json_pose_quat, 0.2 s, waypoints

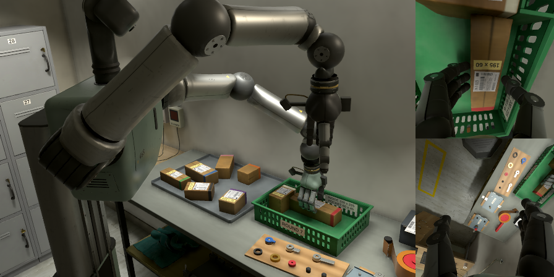R 560 0 477, 0 0 -100, 0 100 0, 126, tips 0 -75 145, 23 74 147, 0 74 147, -23 74 147. L 585 459 63, 8 12 -99, 56 81 14, 59, tips 0 41 145, 23 -35 147, 0 -35 147, -23 -36 147. Base. Camera 479 -877 869, -19 91 -37, 98 18 -7
{"right": {"position": [0.560, 0.000, 0.477], "rotation": [0.001, 0.000, -1.000, 0.001], "gripper": 0.126, "thumb": [0.000, -0.075, 0.145], "index": [0.023, 0.074, 0.147], "middle": [0.000, 0.074, 0.147], "ring": [-0.023, 0.074, 0.147]}, "left": {"position": [0.585, 0.459, 0.063], "rotation": [0.022, 0.297, 0.952, 0.068], "gripper": 0.059, "thumb": [0.000, 0.041, 0.145], "index": [0.023, -0.035, 0.147], "middle": [0.000, -0.035, 0.147], "ring": [-0.023, -0.036, 0.147]}, "base": [0.000, 0.000, 0.000]}

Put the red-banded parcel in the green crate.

{"right": {"position": [0.560, -0.001, 0.478], "rotation": [0.000, 0.000, -1.000, 0.001]}, "left": {"position": [0.583, 0.456, 0.071], "rotation": [0.055, 0.294, 0.940, 0.167], "gripper": 0.070, "thumb": [0.000, 0.046, 0.145], "index": [0.023, -0.042, 0.147], "middle": [0.000, -0.042, 0.147], "ring": [-0.023, -0.042, 0.147]}}
